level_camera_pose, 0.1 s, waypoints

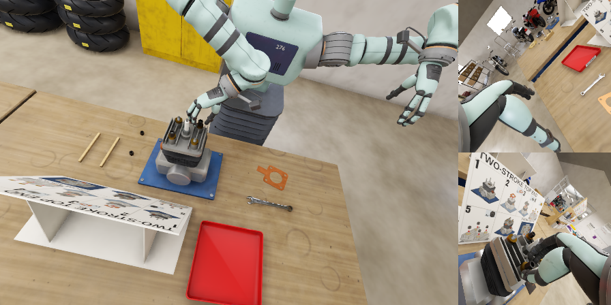R 8 436 420, -15 99 -6, -93 -16 -33, 23, tips 12 21 105, 20 57 105, 5 56 105. L 503 269 408, 0 100 0, 15 0 99, 81, tips 13 10 103, 18 -89 104, 3 -90 105. Base. Camera 665, 17 79 59, 98 -20 0
R502609355485599494407484467023t500500500i500500500m500500500 L626567352500600500515500599081t500500500i500500500m500500500 B500500500

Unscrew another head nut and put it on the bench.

R502609355493600500401493513022t500501500m500501500 L625567352500600500515500599081 B500499500
